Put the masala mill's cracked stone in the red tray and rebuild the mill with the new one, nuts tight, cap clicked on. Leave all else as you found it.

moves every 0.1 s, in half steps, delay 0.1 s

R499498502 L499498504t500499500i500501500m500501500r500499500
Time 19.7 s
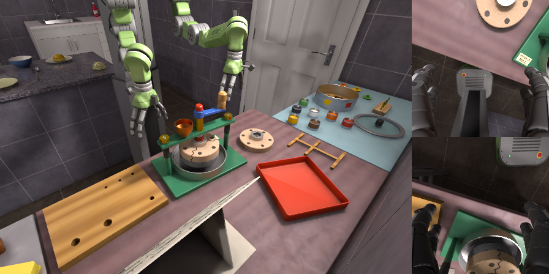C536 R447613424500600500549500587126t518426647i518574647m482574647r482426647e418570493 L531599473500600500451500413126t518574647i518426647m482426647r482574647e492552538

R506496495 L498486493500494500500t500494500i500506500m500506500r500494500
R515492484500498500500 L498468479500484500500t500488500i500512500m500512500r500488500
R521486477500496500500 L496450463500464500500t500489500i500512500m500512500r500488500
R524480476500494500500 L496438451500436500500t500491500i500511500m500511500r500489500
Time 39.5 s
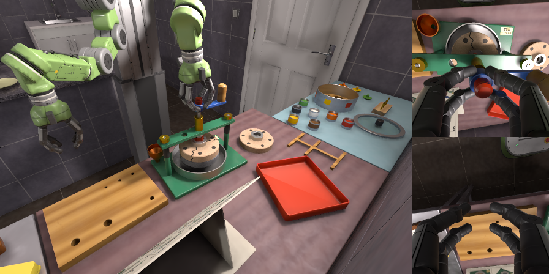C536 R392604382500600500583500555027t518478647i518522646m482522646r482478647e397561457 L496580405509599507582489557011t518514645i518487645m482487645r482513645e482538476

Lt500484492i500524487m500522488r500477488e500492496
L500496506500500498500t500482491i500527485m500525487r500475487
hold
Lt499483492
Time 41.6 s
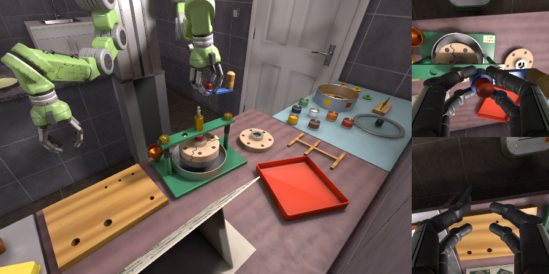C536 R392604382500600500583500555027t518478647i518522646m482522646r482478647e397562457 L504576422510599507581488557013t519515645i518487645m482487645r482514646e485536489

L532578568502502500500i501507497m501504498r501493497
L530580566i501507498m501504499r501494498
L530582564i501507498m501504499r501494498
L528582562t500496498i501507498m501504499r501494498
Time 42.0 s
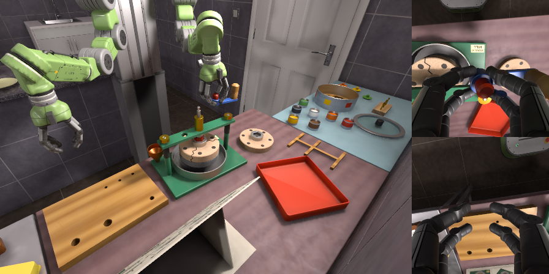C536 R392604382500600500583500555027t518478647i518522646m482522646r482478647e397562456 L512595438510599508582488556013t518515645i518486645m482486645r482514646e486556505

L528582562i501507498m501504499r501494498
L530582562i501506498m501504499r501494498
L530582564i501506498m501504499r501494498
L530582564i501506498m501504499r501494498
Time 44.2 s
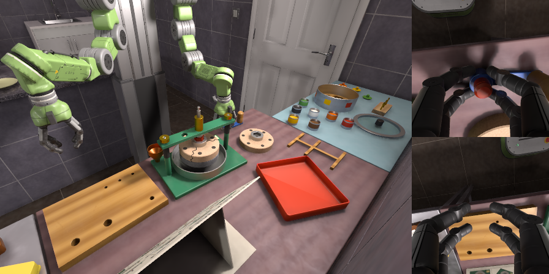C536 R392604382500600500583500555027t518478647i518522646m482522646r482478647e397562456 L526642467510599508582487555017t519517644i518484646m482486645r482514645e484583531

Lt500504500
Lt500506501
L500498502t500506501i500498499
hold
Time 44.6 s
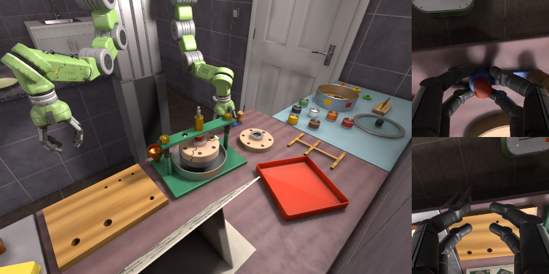C536 R392604382500600500583500555027t518478647i518522646m482522646r482478647e397562456 L526642467510599508582487555023t519522644i518483645m482486645r482514645e484583531

hold
Li500495501
hold
Lt500499500i500495501
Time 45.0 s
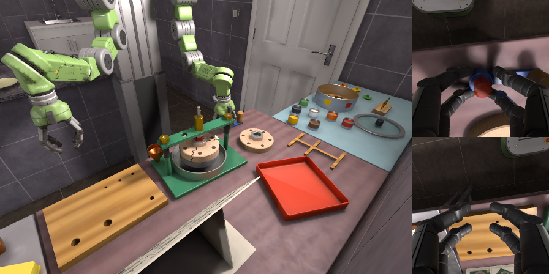C536 R392604382500600500583500555027t518478647i518522646m482522646r482478647e397562456 L526642467510599509582487555030t519525645i518479645m482487645r482513645e484583531

Li500496501
Li500499500m500502499r500498499
L500494502t500501500i500502500m500499500r500501500
L500490502t500502500i500502499
L500488502t500503500i500500499m500498500r500502500
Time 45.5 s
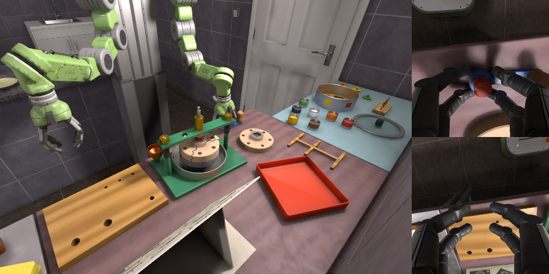C536 R392604382500600500583500555027t518478647i518522646m482522646r482478647e397562456 L526642467510599508582487555032t519525645i518477645m482486645r482514645e484583531

Li500498500m500495500r500505500
Lt500502501i500497501m500489501r500511501
L500498504t500500501i500497501m500489501r500511501
Lt500499501i500497501m500492501
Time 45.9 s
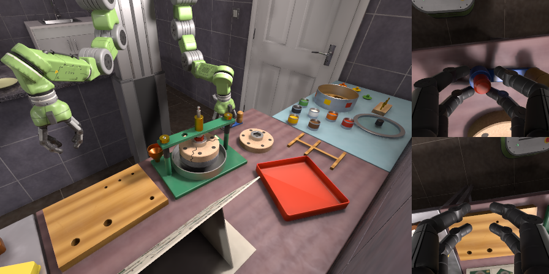C536 R392604382500600500583500555027t518478647i518522646m482522646r482478647e397562456 L526640467510599508582487555035t519527645i518476645m482482645r482518646e484582531

Lt500499501i500498501
R510494503 L500488502t500497501i500503501m500503500r500497500
R526484504500504500500 L500468502t500497501
R544476505500520500500 L500446498498510500500t500496500m500504500
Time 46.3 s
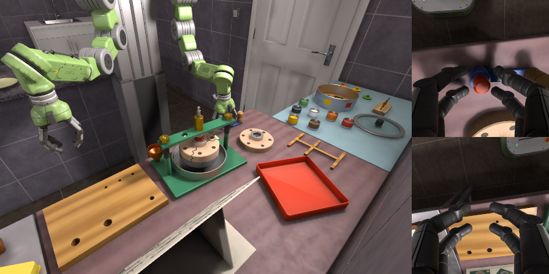C536 R393603382500600500584500555027t518478647i518522646m482522646r482478647e398561457 L526639467510599509582487555034t519525646i518475646m482476646r482524646e484582531

R561470506500546500500 L499430490498530502500t500495498i500507498m500507498r500493498
R567468508500566500500 L499428482500550502500t500498500i500501500m500501500r500499500
R565472508500574500500e518474501 L499436480500568502500t500495499i500507498m500506498r500494498e503482490
R561478506500574500500 L499446478500580504500t500501501i500498501m500497501r500502501
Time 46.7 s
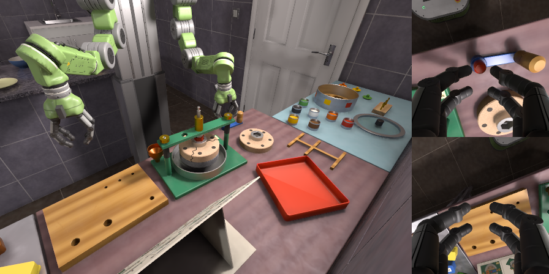C536 R406597383500600500598501521027t518478647i518522646m482522646r482478647e402555457 L526624464511599505594488531025t519521646i518480646m482481645r482520645e485577529

R554480505500576500500e516492493 L499452478500584504500
R550482505500576498500 L499456478500584504500
R550484505500576498500e516498493 L499460480500584504500r500502501
R549486507500576500500e515500491 L499462480500582504500e505486492
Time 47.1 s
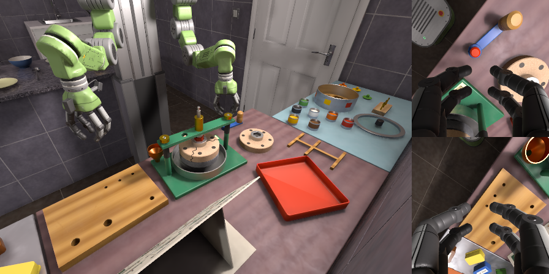C536 R418594383500600500594500465027t518478647i518522646m482522646r482478647e405553456 L526614459509600498595491470027t519522646i518479646m482478646r482521646e486572526

R546488505500576500500 L501464480500582502500
R546490505500576498500 L501464478502584502500
R546490505500576498500e515498491 L501464478502584502500
R547490507500574500500 L499466478502584502500
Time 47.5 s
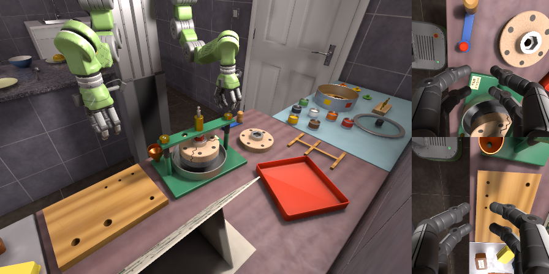C536 R428591384500600500560500420027t518478647i518522646m482522646r482478647e408551455 L525607454505600495560493420027t519522646i518479646m482478646r482522647e489566522

R546492505500574500500e517498491 L498468476502582502500
R548494505498576500500 L498466474502584502500
R548496505500576500500 L498468474502584500500
R551496507500576500500e519494491 L498470472502582500500
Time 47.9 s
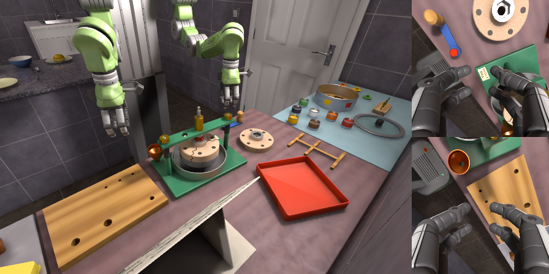C536 R438590385500600500516500401027t518478647i518522646m482522646r482478647e411549454 L525601449501600495509495401027t519522646i518479646m482478646r482522647e491559518

R553498507498576500500 L498470468502582500500
R555500507498574500500 L498474462502584500500
R559500506500574498500e525492488 L497478458502584498500
R565504506500574498500 L495482452502582498500
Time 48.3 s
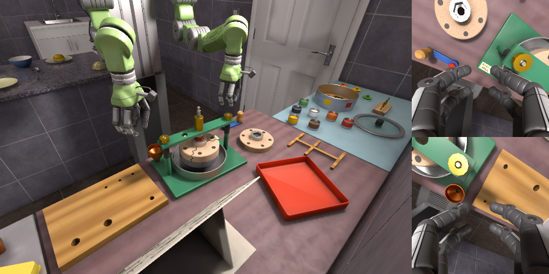C536 R451590386499600500454500411027t518478647i518522646m482522646r482478647e417546452 L525594440498600499443498418027t519522646i518479646m482478646r482522647e494548508

R570508506500574500500 L493488444502582498500
R569510508498558500500 L492496440500568498500
R557508506498530498500 L493502444498542498500
R536506506500510498500 L494504462498520498500
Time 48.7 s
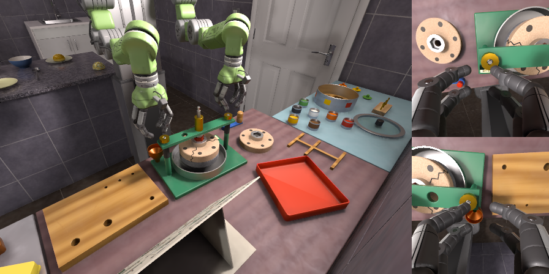C536 R465592386499600500419500441027t518478647i518522646m482522646r482478647e424544449 L524593427499600501409500459027t519522646i518479646m482478646r482522647e495541497

R516500505
L498498502
hold
L500498504
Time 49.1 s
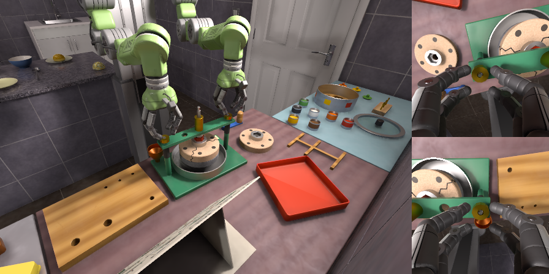C536 R469593387500600501418500443027t518478647i518522646m482522646r482478647e425544449 L523593424500600500407500464027t519522646i518479646m482478646r482522647e495541495

L500500502500500500500
hold
R498500500
hold
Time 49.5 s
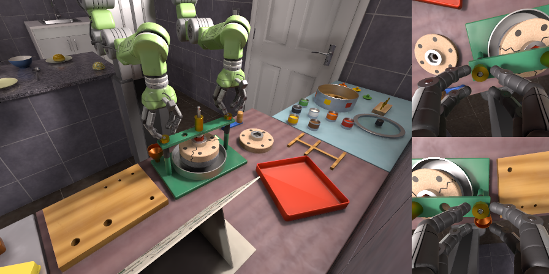C536 R469593387500600501418500443027t518478647i518522646m482522646r482478647e425544449 L523593424500600500407500464027t519522646i518479646m482478646r482522647e495541495

hold
R498498504
hold
R500500504498504500500 L500498504500504500500
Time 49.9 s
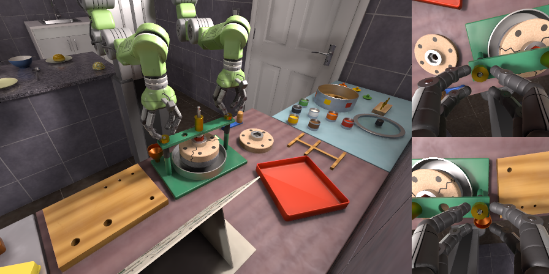C536 R468593387500600501418501443027t518478647i518522646m482522646r482478647e425544449 L523593424500600500407500464027t519522646i518479646m482478646r482522647e495541495

R500500504498518500500 L500500502500520500500
R500502504500536500500 L500504502500538500500
R498508504500552500500 L500506504498556500500
R498510504500560500500 L500510504498564500500
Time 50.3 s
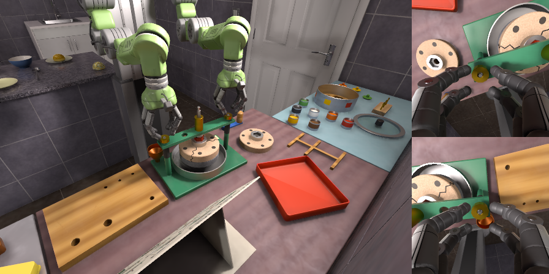C536 R469594387500600500409500459027t518478647i518522646m482522646r482478647e424543450 L523594424500600500401500483027t519522646i518479646m482478646r482522647e495540496

R498516504500548500500 L500514504500552500500e502506498
R500522502498528500500 L498520504500532500500
R500522502 L500522502500514500500
R500516502500502500500 L500520502500504500500
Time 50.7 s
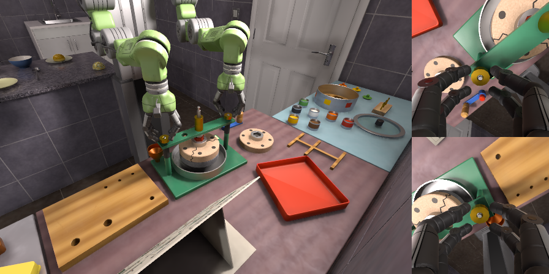C536 R469598387500600500401500488027t518478647i518522646m482522646r482478647e424544450 L523598424500600500401500516027t519522646i518479646m482478646r482522647e495542496

R500510504 L500512504
hold
R498498504
hold
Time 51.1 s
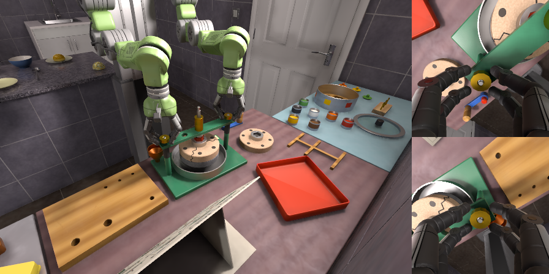C536 R469600387500600500401500488027t518478647i518522646m482522646r482478647e424545450 L523600424500600500401500517027t519522646i518479646m482478646r482522647e495543496

hold
hold
L498500502
L498500500
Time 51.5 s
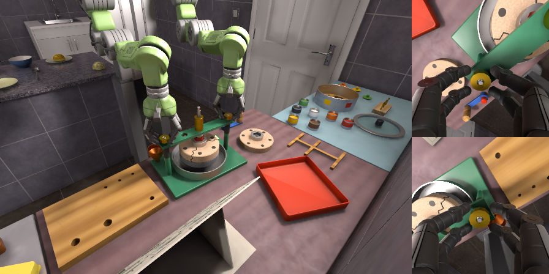C536 R469600387500600500401500488027t518478647i518522646m482522646r482478647e424545450 L523600424500600500401500517027t519522646i518479646m482478646r482522647e495543496

hold
R500498502
hold
hold
R500498504500494500500t500506500i500495500m500495500r500506500 L500498504500494500500t500495500i500505500m500504500r500494500
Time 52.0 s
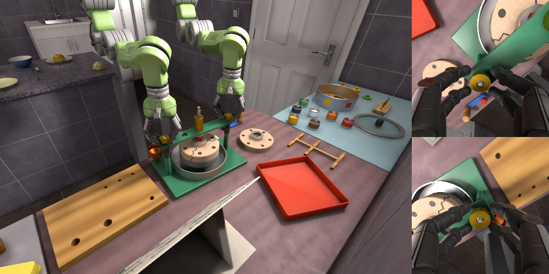C536 R469600387500600500401500488027t518478647i518522646m482522646r482478647e424545450 L523600423500600500401500517027t519522646i518479646m482478646r482522647e495543496

R500498504500488500500t500511500i500489500m500489500r500511500 L500498504498488500500t500489500i500511500m500510500r500489500
R498498502500486500500t500504499i500495499m500495499r500505499 L500498504498486500500t500498499i500503499m500503499r500496499
R498498502498486500500t500502500i500499500m500499500r500501500 L498498504500486500500t500494498i500509497m500509498r500491497
R498498502498486500500t500501500i500497500m500497500r500501500 L498498504500486500500t500493497i500512495m500512496r500487495
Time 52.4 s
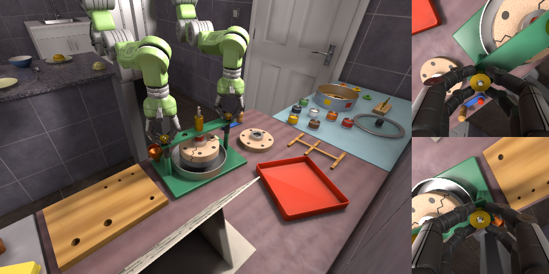C536 R469600387500600500402500480014t518485647i518515646m482515646r482485647e424545450 L523600424500600500400500508015t519516646i518485646m482484646r482515646e495544496

R500498504500480500500t500504499i500496499m500496499r500505499 L500496502500480500500t500491497m500512496r500487495
R498498504500448500500t500506498i500492498m500492498r500509497 L500496502500448500500i500511496
R498498504500410500500t500504498i500495498m500495498r500507497 L500496502500410500500t500494498m500509496
R498498502500392500500t500504498i500495498m500495498r500507497 L498496502500392500500i500508497m500510496
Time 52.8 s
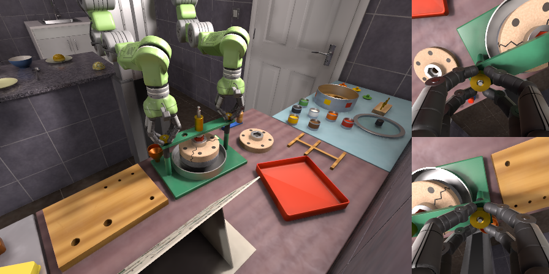C536 R469600387500600499418500443008t519488646i518513646m482512646r482487646e424547450 L523600424500600500405500469006t519511645i518489645m482488645r482511645e495546496

R498498502500390500500t500504498i500494497m500494497r500507497 L498496502500390500500i500509497
R498498504500390500500t500505498i500493497m500493497r500508497 L498496502500390498500i500510496r500489496
R498498504500390500500t500506498i500492497m500492497r500509497 L500496502500390498500
R498496502500390500500i500490496m500491496r500510496 L500496504500390500500
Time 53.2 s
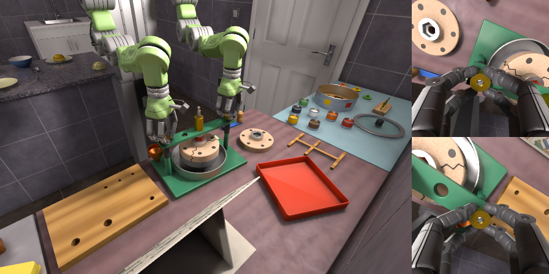C536 R469600387500600500476500403007t519489645i518512645m482511645r482488645e424549450 L523600424500600500449500414006t519511645i518489645m482489645r482511645e495549495

R498496502500388500500t499506497r500511496 L500498504498388500500i500511496m500510497
R498496502500390500500m500491496 L500498502500388500500
R498496504500390500500 L498498502500388500500
R500498502500390500500 L498498502500390500500t499494498m500510496
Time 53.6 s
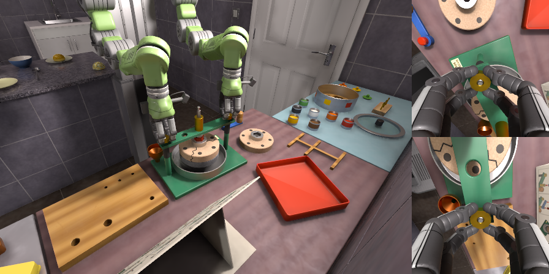C536 R469600387500600500563500423006t519490645i518512645m482511645r482490645e425554449 L523600424500600500539500408006t519511645i518489645m482489645r482511645e496553494

R500496502500390500500 L498498504500390500500
R498496502500390500500 L500498502500390500500r500488496
R498496502500388500500 L500498502500390500500
R498496502500388500500 L498498502500390500500
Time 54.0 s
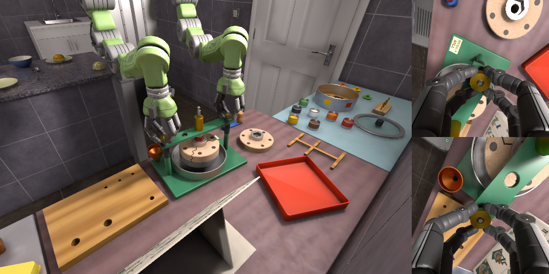C536 R469600387500600500600500494006t519490645i518512645m482511645r482490645e425557448 L523600424500600500594500466006t519511645i518489645m482489645r482511646e496557494

R500498502500390500500 L498498502500390500500
R500498504500390500500 L498498502500390500500
R498498504500390500500e504498498 L498500502500388500500
R498498502500390500500 L498498502500388500500
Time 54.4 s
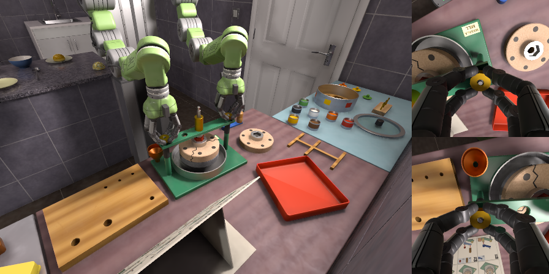C536 R469600387500600500579500562006t519490645i518511645m482511645r482489645e426559448 L523600424500600500593500536006t519511645i518489645m482489645r482511646e496559493

R498498504500390500500e504498496 L500498502500390502500e504502494
R498498504500388500500 L500500502500390502500
R498498502500388500500e502494498 L500500504500390500500
R498498502500388500500 L498498504500390500500
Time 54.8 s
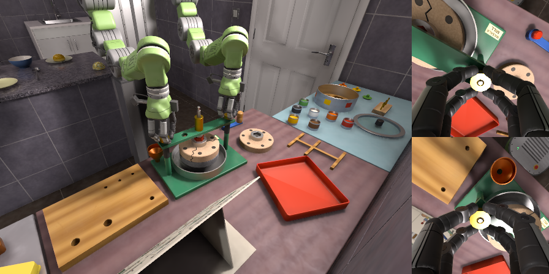C536 R469600387500600500498500600006t519490645i518511645m482511645r482489645e426559447 L523600424500600500527500596006t519511645i518489645m482489645r482511646e497561492

R498498504500390500500e502502498 L498500504500390500500e502504496
R498498502500390500500e502500498 L500500502500388500500e502500500
R498498502500390500500 L498500504500388500500
R498498502498388500500 L498500504500390500500
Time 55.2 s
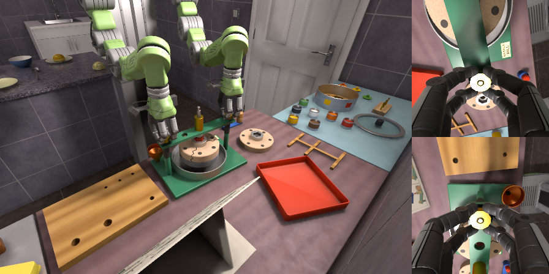C536 R469600387500600500425499566006t519489645i518511645m482511645r482489646e426559447 L523600424500600500447500585006t519511645i518489645m482489645r482511646e497562492

R498498502498396500500 L500500502500398500500
R498498502500434500500 L498500502500434500500
hold
Rt500505498i500493497m500493497r500508496
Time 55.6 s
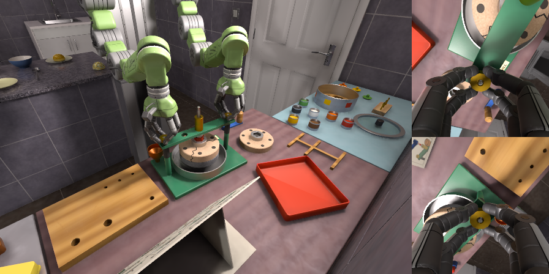C536 R469600387500600500403500523006t519489645i518511645m482511645r482489645e426562447 L523600424500600500413500549005t519511645i518489645m482489645r482511646e497563491

Rt500503499i500495498m500495498r500506497
R498498502500500500500
Rr500506498
R498498502500504500500t499502499i500496498m500496499r500505498 L498500502500504500500t500497499i500505498m500505498r500494497
R498498502500510500500t499498500i500501500m500502500r500499500 L498500504500510500500t500499500i500501500m500501500r500499500
R500498502500512500500t500493501i500507501m500508501r500493501 L498500504500514500500t500501500i500499500m500499500r500501500
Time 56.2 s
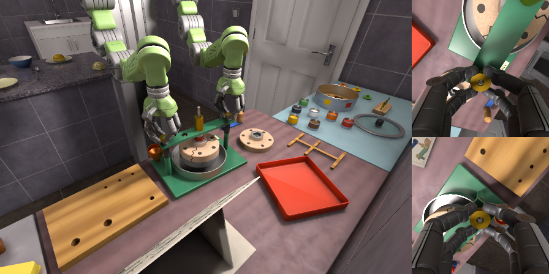C536 R469600387500600500403500526008t519488646i518512645m482512645r482488646e426561447 L523600424500600500414500552007t519511646i518488646m482489645r482512646e497563491

R500498502500514500500t500492501i500509501m500509501r500491501 L498500502500516500500t500502500i500499500m500498500r500501500
R498498502500536500500t500492501i500509501m500509501r500491501 L498500502500538500500t500503500i500498500m500497500r500501500
R498500502500574500500m500505501 L498500502500576500500t500503500i500498500m500497500r500502500e502502500
R500498502500602500500t500499500i500502500m500502500r500498500 L498500504498604500500t499508501i500493500m500492501r500508500
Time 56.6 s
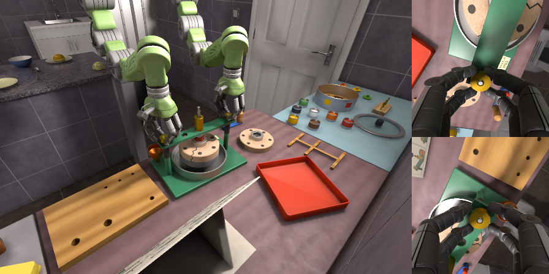C536 R468600387500600500416500554026t519479647i518521646m482521646r482479647e426560447 L523600424500600500433500575011t519513645i518486646m482487645r482514646e497563491

R500498502500610500500 L498500502500614500500t499508501i500492501m500490502r500509500
R500498504498610500500 L498498502500614500500t500505501m500489502r500507500
R498498504498610500500 L498496504500612500500i500497500m500496501r500502500
R498498504500612500500 L500498506500612500500m500501500
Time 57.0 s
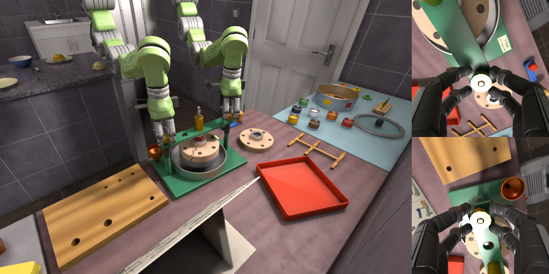C536 R469600387500600500482500598026t519479647i518521646m482521646r482479646e425556449 L523600423500600500511500599026t519521647i518479647m482477647r482522646e497562492

R498498502500612500500 L500498504500612500500m500502500r500499500
R500498502500612500500 L500498502500612500500
R500498502500612500500 L500498502500612500500
R500498502500610500500 L500500504500610500500
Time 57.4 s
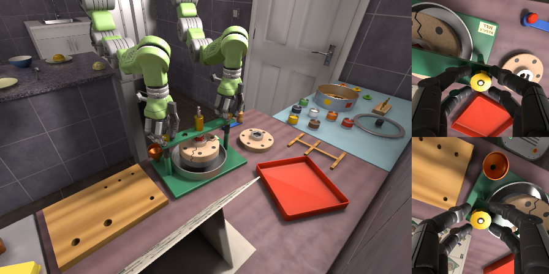C536 R469600387500600500561500579026t519479647i518521646m482521646r482479646e425551449 L523600424500600501582500558026t519521647i518479646m482479647r482521646e496559493

R500498504500610500500e502486498 L498498504500610500500e500490500
R500498504500612500500 L498498504500610500500
R498498504500612500500 L498498502498610500500
R498498502500610500500 L500498502498612500500
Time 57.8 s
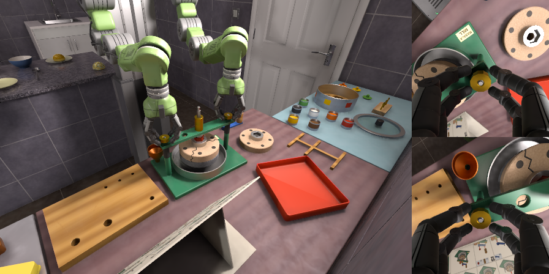C536 R469600387500600500600500508026t519479647i518521646m482521646r482479646e424547450 L523600424500600500598500480026t519521647i518479646m482479647r482521646e496557493

R500498502500610500500 L500498504500612500500
R500498502500612500500e502498498 L500498504500612500500
R500498504500612500500 L500498502500612500500
R500498504500610500500e502504498 L500498504500610500500
